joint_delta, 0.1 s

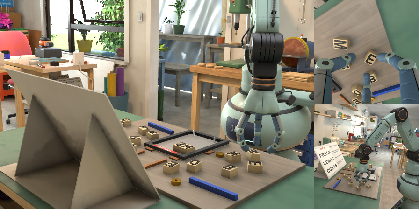R joints -31 28 110 -6 37 3, 388 244 80, 0 0 -100, 83 55 0, 52, tips 0 -34 147, 30 17 147, -29 17 146. Torso joints 290. Base. Camera 1264 735 412, -69 -68 -23, -70 71 2

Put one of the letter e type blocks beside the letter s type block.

R502505499501495491501t500500500i500500500m500500500
